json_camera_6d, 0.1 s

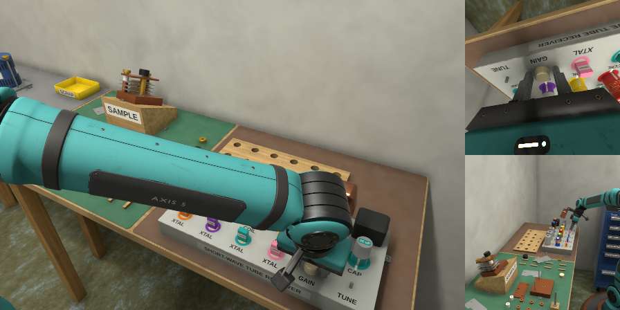R 149 206 619, 16 60 78, -88 -28 40, 40. Camera 598, -1 -81 -59
{"arm": {"position": [0.149, 0.206, 0.619], "rotation": [-0.455, 0.750, -0.480, -0.875, -0.278, 0.396], "gripper": 0.040}}

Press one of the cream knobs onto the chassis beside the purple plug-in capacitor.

{"arm": {"position": [0.149, 0.205, 0.618], "rotation": [-0.461, 0.721, -0.517, -0.875, -0.275, 0.398], "gripper": 0.040}}
